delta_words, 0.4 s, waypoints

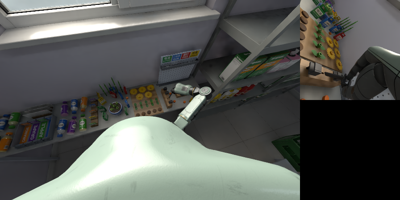R 215 718 498, -14 86 50, -92 -30 26, 8, tips 19 37 149, 21 75 150, 8 54 77, -13 51 68. Base. Camera 1679, 0 87 50, 100 0 0

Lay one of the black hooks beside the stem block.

R right 28 down 18 away 15 tipnear 17 cw 20 tipleft 12 close 8t501508498i501495499m500500500r500499501 B500500500
